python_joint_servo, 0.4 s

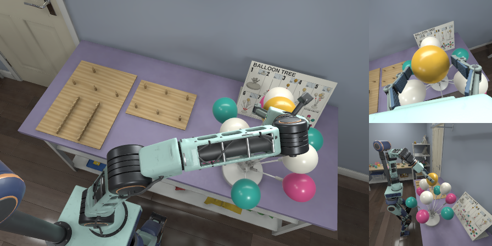R joints 70 18 7 68 36 70 -64, 431 -470 542, 69 -9 -72, -9 -99 4, 119. Torso joints 376. Base. Camera -68 -274 1225, 48 10 -87, 28 -96 5
arm.servo_j([1.221, 0.315, 0.124, 1.185, 0.621, 1.226, -1.121])
arm.gripper.move(0.119)
torso.move(0.376)
base.move(0.000, 0.000, 0.000)

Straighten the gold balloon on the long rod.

arm.servo_j([1.210, 0.322, 0.126, 1.197, 0.619, 1.198, -1.123])
